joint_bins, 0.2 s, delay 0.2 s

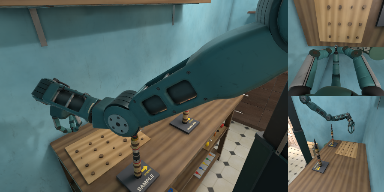R joints 34 45 55 -38 -72 -124, 523 -395 196, 0 -12 -99, -4 99 -12, 6, tips 0 -11 152, 10 6 152, -10 6 153. Torso joints 748. Base. Camera 316 163 625, -16 -86 -49, -98 20 -3

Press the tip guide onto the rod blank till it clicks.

128 128 128 128 128 128 0 128 128 128 128 128 128 128 128 128 143 128 128 128
